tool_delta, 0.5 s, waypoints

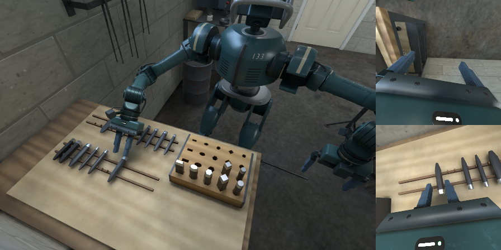R -237 577 392, -24 71 -66, -94 0 35, 32. L 446 550 279, 0 100 0, 85 0 -53, 110. Base. Camera 664, 1 74 67, 100 -1 0

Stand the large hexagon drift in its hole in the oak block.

R469500543499501501500 L500500500 B500500500
